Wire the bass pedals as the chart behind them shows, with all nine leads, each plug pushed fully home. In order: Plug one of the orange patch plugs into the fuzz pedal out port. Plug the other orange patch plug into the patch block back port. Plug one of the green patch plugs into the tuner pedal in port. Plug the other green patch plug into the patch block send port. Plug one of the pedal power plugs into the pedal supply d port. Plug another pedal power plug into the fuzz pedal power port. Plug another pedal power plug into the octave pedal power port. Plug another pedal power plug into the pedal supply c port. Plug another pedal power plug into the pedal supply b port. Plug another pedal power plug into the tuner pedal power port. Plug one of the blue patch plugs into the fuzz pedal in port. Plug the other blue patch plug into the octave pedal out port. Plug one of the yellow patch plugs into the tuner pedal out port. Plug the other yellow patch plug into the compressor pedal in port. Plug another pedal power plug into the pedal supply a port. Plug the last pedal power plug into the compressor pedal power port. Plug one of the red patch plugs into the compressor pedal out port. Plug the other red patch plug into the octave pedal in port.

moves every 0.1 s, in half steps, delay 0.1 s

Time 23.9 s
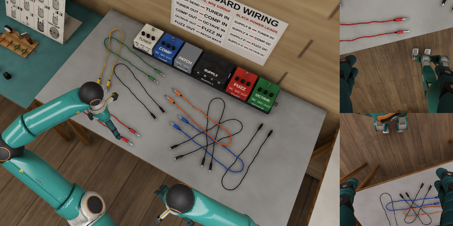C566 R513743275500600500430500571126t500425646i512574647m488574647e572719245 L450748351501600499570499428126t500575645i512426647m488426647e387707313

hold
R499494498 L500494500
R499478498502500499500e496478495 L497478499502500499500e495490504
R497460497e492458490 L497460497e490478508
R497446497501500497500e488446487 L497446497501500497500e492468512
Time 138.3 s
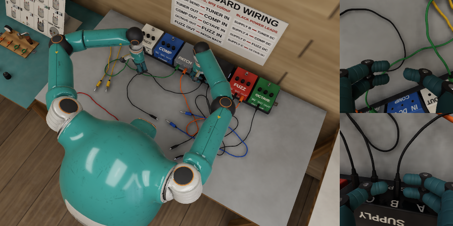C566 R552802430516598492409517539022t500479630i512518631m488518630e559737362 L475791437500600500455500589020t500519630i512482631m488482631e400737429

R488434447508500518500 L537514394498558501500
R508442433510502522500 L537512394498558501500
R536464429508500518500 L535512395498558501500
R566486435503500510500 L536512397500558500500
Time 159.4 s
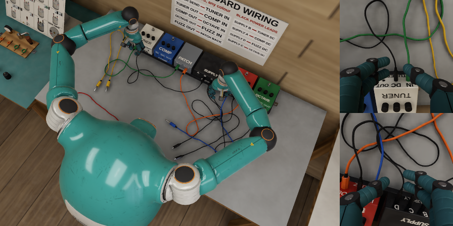C566 R565792403501600504400501507021t500480645i512519646m488519646e591733331 L469788464500600500417500555021t500520645i512481646m488481647e402737429

R398500450497442502500
R396500451497442502500
R397502448496442500500
R400500449497442499500
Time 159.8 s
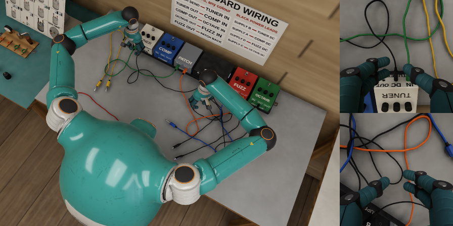C566 R543792392499600502407500464021t500480645i512519646m488519646e591733332 L469788464500600500417500555021t500520645i512481646m488481647e402737429

R401500451497444499500
R406500452497448499500
R425500462498458501500
R448500474498470501500
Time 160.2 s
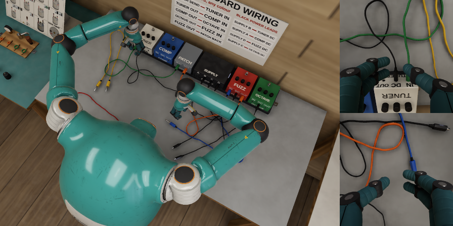C566 R522792381500600501429501429021t500480645i512519646m488519646e585735340 L469788464500600500417500555021t500520645i512481646m488481647e402737429

R474500487498486501500
hold
hold
R501500502500500500500
R500502500
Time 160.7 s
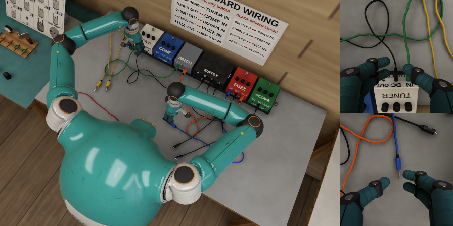C566 R515792378500600500439500420021t500480645i512519646m488519646e582735344 L469788464500600500417500555021t500520645i512481646m488481647e402737429

R502516496500498500500
R506534490
R510554485500498500500
R511568482500496500500
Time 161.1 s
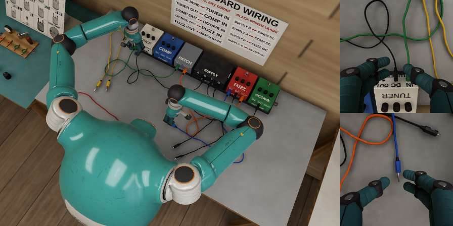C566 R516797376500600500440500420021t500480645i512519646m488519646e583737343 L469788464500600500417500555021t500520645i512481646m488481647e402737429

R507568489
R504558495
R500542500
R500526500
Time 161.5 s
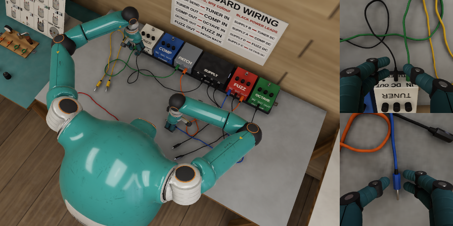C566 R517810374500600500442499419021t500480645i512519646m488519646e584745340 L469788464500600500417500555021t500520645i512481646m488481647e402737429

R500512500
hold
Rt500501500i500499500m500499500
Rt500505499i500497499m500497499
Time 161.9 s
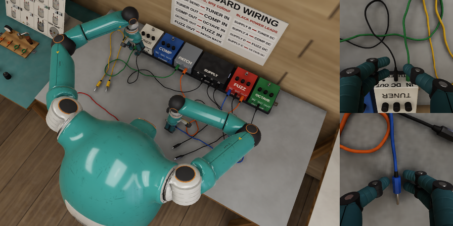C566 R517812374500600500442500419021t500480645i512519646m488519646e583747339 L469788464500600500417500555021t500520645i512481646m488481647e402737429

Rt500509497i500494498m500494498 L500500500500502500500
Rt500515494i500489496m500489496 L492500493500520500500
Rt500516493i500487496m500487496 L479502484500544500500
L466504473500572500500
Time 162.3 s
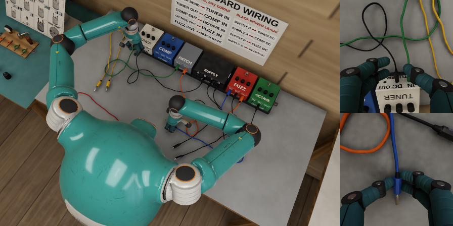C566 R517813374500600500442500419008t500488642i512513644m488514644e583747339 L467788463500600500423500564021t500520645i512481646m488481647e402737429

Rt500510496m500490497 L457504465498592501500
Rt500512496i500490497m500489497 L452504460498602501500
Rt500513494i500489496m500488496 L451506459498606501500
L451508459498608501500
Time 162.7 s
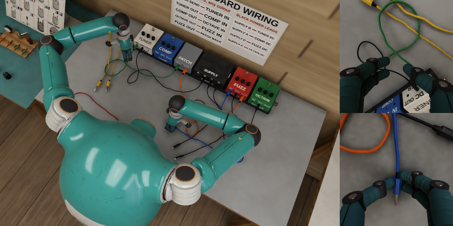C566 R517813374499600500442499419007t500489643i512512645m488513645e583747339 L458789455500600500480500598021t500520645i512481646m488481647e391735426

Rt500514494i500488496m500487496 L451506459498610501500
L450506460498610501500
R500498500 L451506459498608501500
R500484500 L452506460498608501500
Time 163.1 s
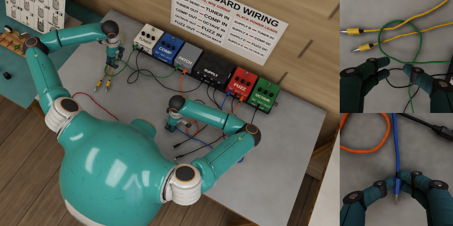C566 R517812374499600500442499419006t500489643i512512645m488513645e583747339 L447790446500600500557500582021t500520645i512481646m488481647e379732421

R501462502t500513495i500489496m500488496 L452506460498608501500
R504434502500502500500t500510496i500492497m500491497 L452504460498606501500
R512420500500508500500e512444500 L453504462498600501500
R543434499498528501500i500491497m500490497 L463504471498578501500
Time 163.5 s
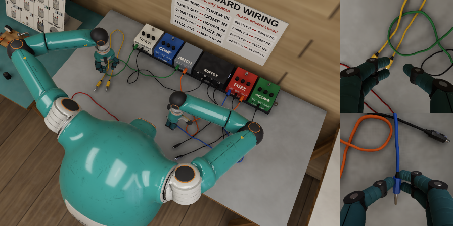C566 R518802374500600500441500420007t500488644i512512646m488513646e584743340 L437791438500600501599500517021t500520645i512481646m488481647e368726414

R578456500497550502500m500490496 L475504480497556499500
R601480500496562505500 L490502490497530499500
R608494501496566505500 L498500497500510500500
R607500499497568506500
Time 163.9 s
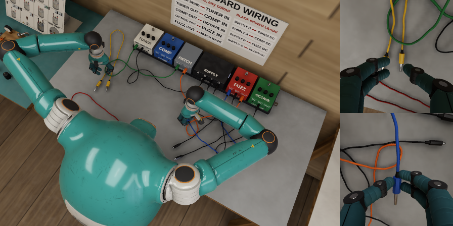C566 R535794374497600498415497447007t500488644i512512646m488513646e592734329 L433792434500600500598500482021t500520645i512481646m488481647e363722409

R607500499498568505500
R609500498498568505500
R609500498498566505500
R607500499500558504500
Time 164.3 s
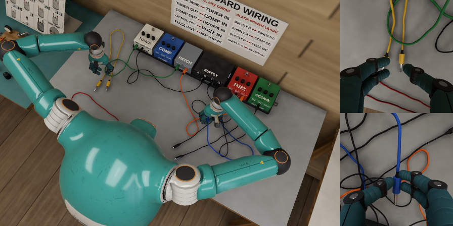C566 R558794374491600500400491495007t500488644i512512646m488513646e599732311 L432792434500600500598500482021t500520645i512481646m488481647e363722409

R607500499500552504500
R607500499501544506500e507484455
R607502499503536505500e504486463
R607500499502526503500
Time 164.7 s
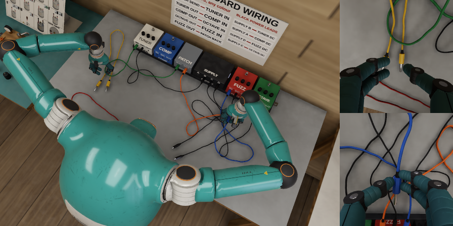C566 R581794374487599504406487531007t500488644i512512646m488513646e602729300 L433792434500600500598500482021t500520645i512481646m488481647e363722409

R607500499502516503500
R607500499503508505500
R606502500503504505500
R594512509502502503500
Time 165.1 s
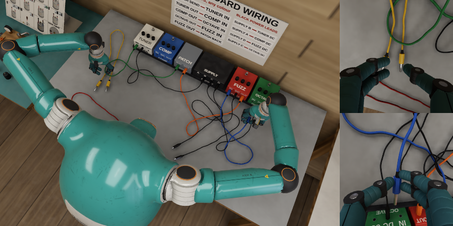C566 R604794374484598507411482541007t500488644i512512646m488513646e602729296 L433792434500600500598500482021t500520645i512481646m488481647e363722409

R577524518501502502500t500512495i500490496m500489496
R549528525t500514494i500488495m500488495
R525526525t500516492i500487494m500486494
R509516516t500514494i500488495m500487495
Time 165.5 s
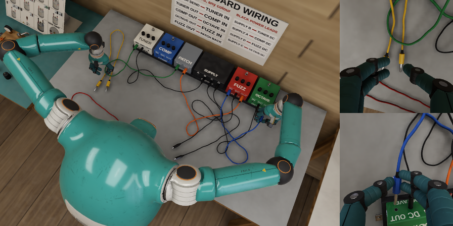C566 R618799378482598508412480542006t500489644i512512646m488513646e601733303 L433792434500600500598500482021t500520645i512481646m488481647e363722409

Rt500511495i500490496m500490496
hold
hold
R505508513503492498500
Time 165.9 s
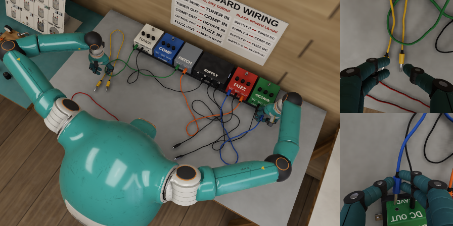C566 R619800379483598508411481542006t500489644i512512646m488513646e600734306 L433792434500600500598500482021t500520645i512481646m488481647e363722409

R512512525506486499500
R511510528
R510502522
R505500513
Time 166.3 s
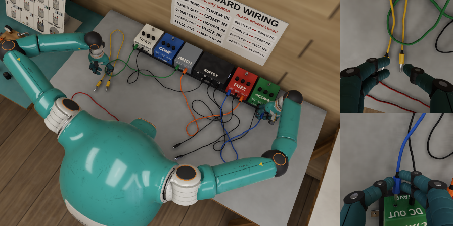C566 R621802384482598510409480536006t500489644i512512646m488513646e599736311 L433792434500600500598500482021t500520645i512481646m488481647e363722409

hold
hold
hold
R507500508
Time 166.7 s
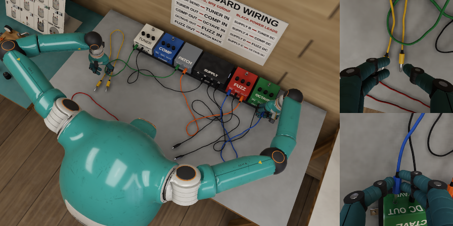C566 R622802385483598510409480536006t500489644i512512646m488513646e599737313 L433792434500600500598500482021t500520645i512481646m488481647e363722409

R512500516
R513500523
R512500525t500512495m500489496
R511500524t500514494i500488495m500487495
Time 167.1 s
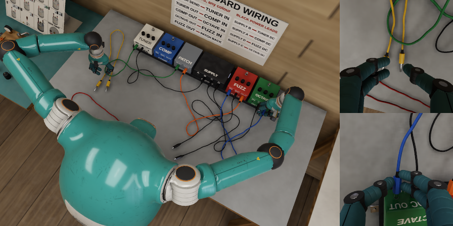C566 R623802388482598509409480536007t500489644i512512646m488513646e597737317 L432792434500600500598500482021t500520645i512481646m488481647e363722409

R511500524t500515492i500487494m500486494
R510500522t500516492i500486494m500485494
R509500516
hold
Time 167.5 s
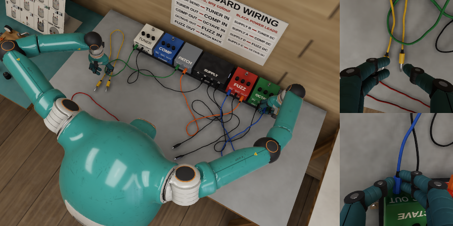C566 R625802391482598509409480536006t500489644i512512646m488513646e595738323 L432792434500600500598500482021t500520645i512481646m488481647e363722409

hold
R501500506
R498500501
hold
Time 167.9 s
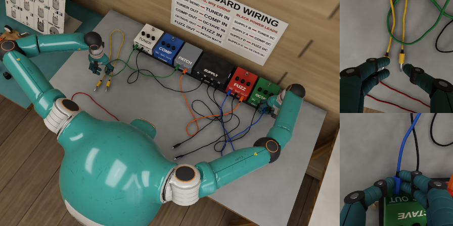C566 R625802391482598509409480536006t500489644i512512646m488513646e595738323 L432792434500600500598500482021t500520645i512481646m488481647e363722409

R498502501
hold
hold
L505516497
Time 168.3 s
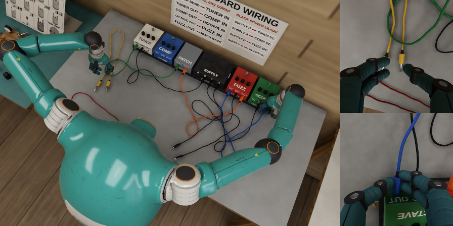C566 R625802390483598510409480536006t500489644i512512646m488513646e596737321 L432792434500600500598500482021t500520645i512481646m488481647e363722409

Rt500510495i500491496m500490496 L510534494
Rt500499500i500500499m500499499 L516556491498498501500
Rt500492501i500506500m500505500 L516568491
Rt500491502i500507501m500506501 L510568494500498500500
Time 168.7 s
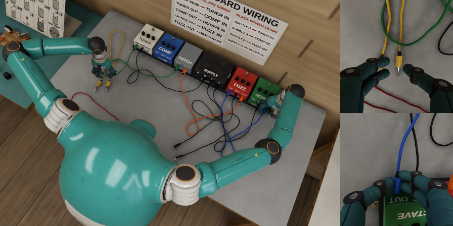C566 R625802391483598510409480536008t500488644i512513646m488514646e596738321 L435801433500600499599500483021t500520645i512481646m488481647e364726411

R500496500t500491502i500508502m500506501 L504558495
R501478497t500496501i500504501m500503500 L501542497e504516502
R499458494499500498500t500499500i500501500m500501500e508470486 L500526500
R487446477494500490500t500501500
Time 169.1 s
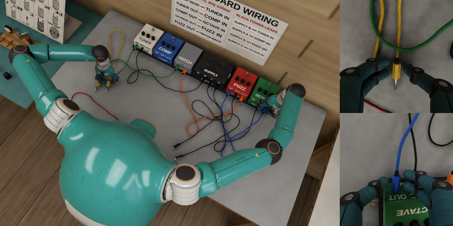C566 R625799390483598510409480536023t500479646i512520647m488519647e596737321 L436812432500600500599500484021t500520645i512481646m488481647e366734412

R474444457488500479500 L500504500
R472456454487500477500
R474474462489500481500
R485490478492500491500
